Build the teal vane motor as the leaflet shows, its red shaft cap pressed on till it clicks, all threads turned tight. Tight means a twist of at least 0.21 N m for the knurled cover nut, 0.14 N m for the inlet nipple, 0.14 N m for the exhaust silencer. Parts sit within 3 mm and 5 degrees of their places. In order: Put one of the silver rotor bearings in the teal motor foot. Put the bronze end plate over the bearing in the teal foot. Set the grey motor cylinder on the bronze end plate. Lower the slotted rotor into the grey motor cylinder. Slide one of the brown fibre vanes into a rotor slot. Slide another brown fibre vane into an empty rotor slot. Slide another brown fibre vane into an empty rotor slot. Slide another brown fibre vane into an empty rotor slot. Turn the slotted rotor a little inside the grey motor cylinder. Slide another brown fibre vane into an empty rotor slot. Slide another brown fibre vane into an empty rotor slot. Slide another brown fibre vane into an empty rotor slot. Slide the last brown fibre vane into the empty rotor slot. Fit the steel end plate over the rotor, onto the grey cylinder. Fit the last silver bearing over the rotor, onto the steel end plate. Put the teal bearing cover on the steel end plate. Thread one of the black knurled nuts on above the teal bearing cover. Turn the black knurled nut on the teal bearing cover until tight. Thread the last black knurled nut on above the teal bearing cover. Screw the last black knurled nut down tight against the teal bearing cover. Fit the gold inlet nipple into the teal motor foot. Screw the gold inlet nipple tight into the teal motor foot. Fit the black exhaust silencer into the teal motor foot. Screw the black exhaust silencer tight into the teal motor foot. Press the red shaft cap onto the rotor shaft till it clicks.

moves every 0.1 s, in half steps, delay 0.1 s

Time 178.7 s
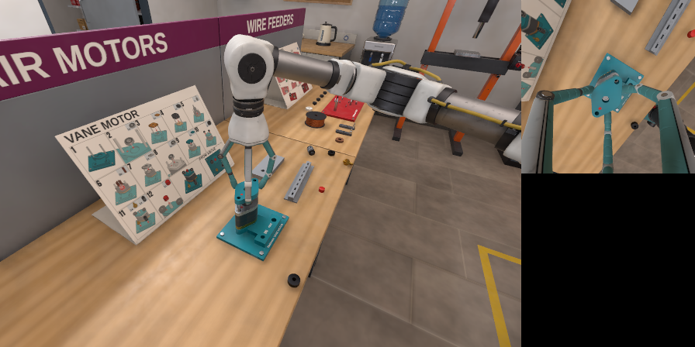C538 R498597362500600500589499453058t500463699i531516699m471516699e582542388

R501536496
R501524496
hold
hold
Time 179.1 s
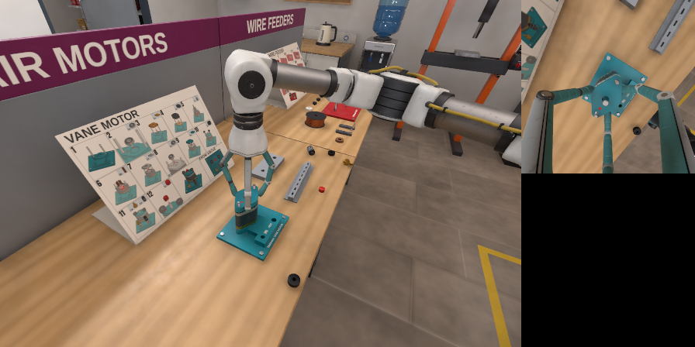C538 R498603362501600500589499454058t500463699i531516699m471516699e582545389

Rt500514497i489490497m510489497
Ri488489497m511489497
hold
Rt500515498m512488497
R501500498t500516498i487488497
R501498498t500516497
R498498499
R497500501
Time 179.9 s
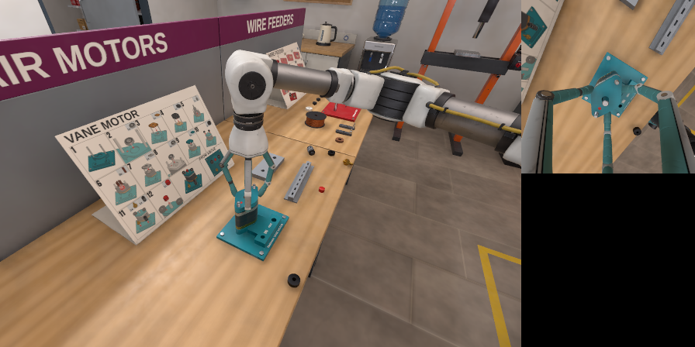C538 R498604362500600500589500454057t500462699i530516699m470516699e582545389

R496500499
R497500497t500514498i488489497m511489497
R498500493
R501500492
R504500491
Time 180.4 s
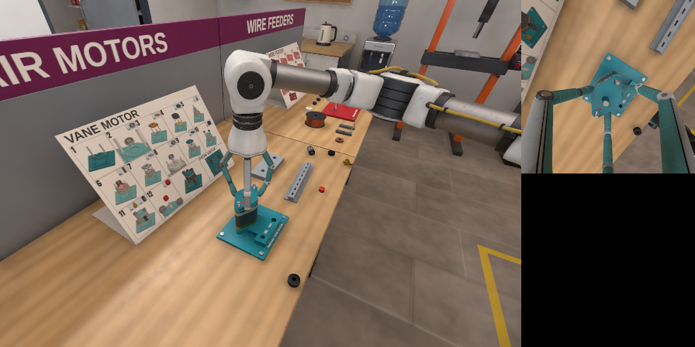C538 R498604362501600500588499453057t500463699i531516699m471516699e582545388

R505500491
R507500494
R508500497i489490497m509490497
R507500498
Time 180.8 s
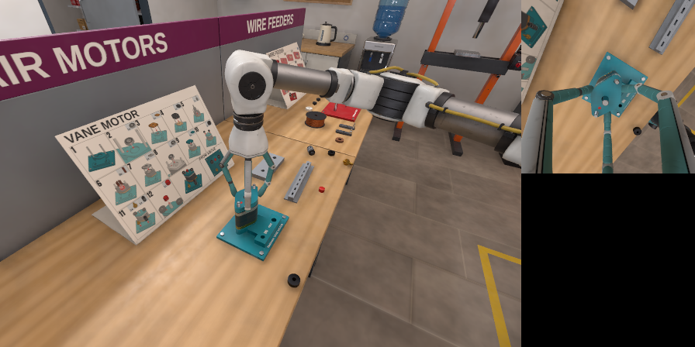C538 R499604362500600500588500453057t500462699i531515699m471515699e582545389

R506500500
R504500501
R501500503t500516497i489490497m511489497
R499500504
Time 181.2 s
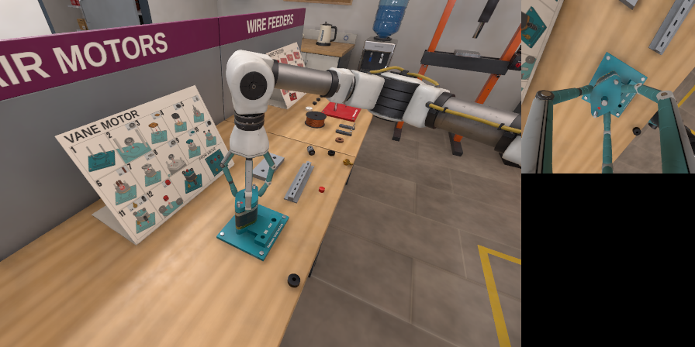C538 R499604362500600500589500454058t500461699i530515698m470515699e583545389

hold
R496496499
hold
R499498497
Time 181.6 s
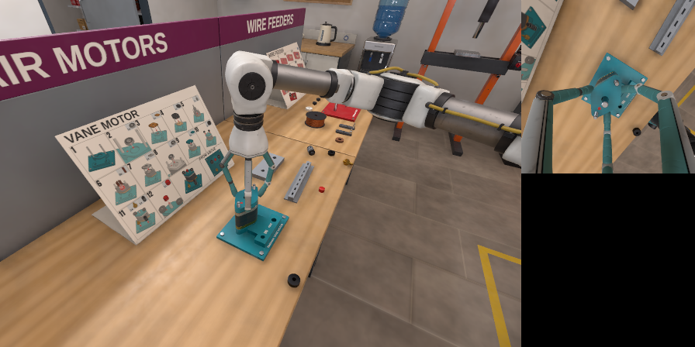C538 R499604363501600500589499454058t500462699i530515699m470515699e582545389

R502498494
Ri490489497m510489497
hold
hold
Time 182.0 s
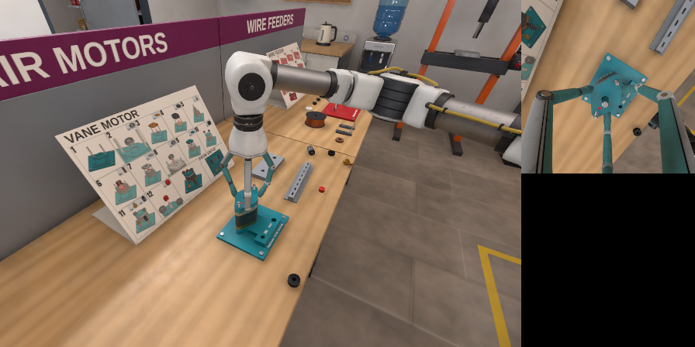C538 R498604363500600500589499454057t500462699i530516699m470515699e582545389

R501498496t500513498i492491498m508491498
Rt500505499i497496499m504496499
Rt500499500i501500500m499500500
Rt500499500i501500500m499500500
Rt500499500i501501500m498501500
Rt500498500i502501500m498501500
Rt500496500i504502500m495502500
Rt500496500i505503500m494504500
